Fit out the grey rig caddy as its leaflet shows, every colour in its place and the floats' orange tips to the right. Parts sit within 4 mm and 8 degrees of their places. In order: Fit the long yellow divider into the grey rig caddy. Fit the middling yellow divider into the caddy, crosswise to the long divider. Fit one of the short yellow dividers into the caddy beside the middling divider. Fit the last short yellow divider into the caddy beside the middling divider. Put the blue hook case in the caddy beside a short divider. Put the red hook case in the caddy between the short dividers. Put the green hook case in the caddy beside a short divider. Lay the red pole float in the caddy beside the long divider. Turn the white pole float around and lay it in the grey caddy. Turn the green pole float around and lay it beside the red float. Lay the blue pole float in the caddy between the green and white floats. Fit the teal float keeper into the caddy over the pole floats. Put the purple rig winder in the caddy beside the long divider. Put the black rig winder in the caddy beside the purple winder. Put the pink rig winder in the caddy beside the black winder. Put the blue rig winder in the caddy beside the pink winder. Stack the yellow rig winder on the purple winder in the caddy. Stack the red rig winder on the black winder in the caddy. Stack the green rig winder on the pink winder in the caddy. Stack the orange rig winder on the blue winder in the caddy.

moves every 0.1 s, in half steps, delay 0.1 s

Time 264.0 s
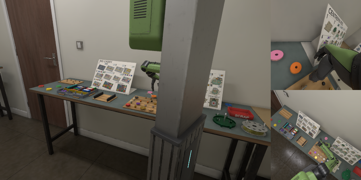C519 R550592526505600502596495527059t515510625i524583626m506584625r490540566e579539470

R490510528497482503500
R485514546496472505500
R482516555496466505500
R480514561496462505500
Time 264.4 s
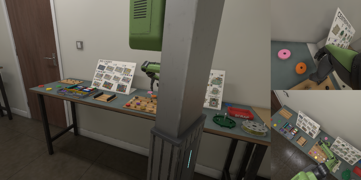C519 R548594533502600500592498540059t515510625i524583626m506584625r490540566e578539471

R478514560497462503500
R481512559499462504500
R483510558501462502500
R485510558502462501500
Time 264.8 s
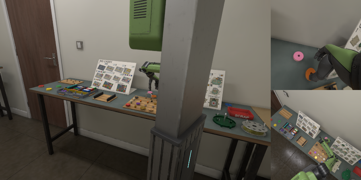C519 R544597545500600498578502563059t515510625i524583626m506584625r490540566e575538475

R483510558502462501500
R484510556502462499500
R487510552502462499500
R489516545504468499500
